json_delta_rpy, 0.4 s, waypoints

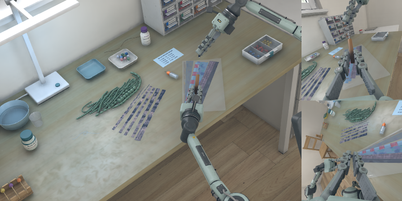R 545 -576 212, 64 42 -64, -34 -59 -73, 7. L 564 -442 120, -5 -99 -11, -100 5 -4, 13. Camera 418 860 1390, 18 -69 -70, -98 -13 -13

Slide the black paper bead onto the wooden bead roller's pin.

{"right": {"position": {"x": 1.8, "y": 19.1, "z": -11.4}, "rotation": {"roll": 1.0, "pitch": -0.5, "yaw": 0.4}, "grip": 0.00}, "left": {"position": {"x": -1.9, "y": -0.7, "z": 1.0}, "rotation": {"roll": -0.5, "pitch": -1.7, "yaw": -0.5}, "grip": 0.00}}
